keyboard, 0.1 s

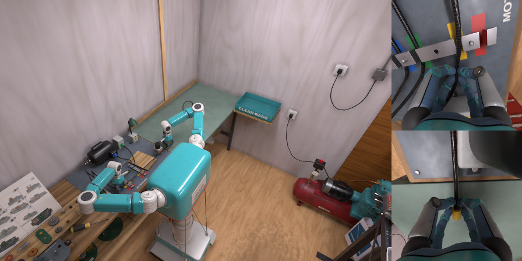R -180 1326 1348, 4 100 7, -18 -6 98, 15, tips 0 -11 123, 9 0 122, 0 17 123, -18 0 124. L -478 1342 929, 0 100 -1, 100 0 -4, 9, tips 0 11 122, 11 0 122, 0 -12 122, -10 0 122. Base. Camera 2226, 2 65 76, 100 -4 0

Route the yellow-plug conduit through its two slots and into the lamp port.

R> a1 f2 x15 L> f2 x9
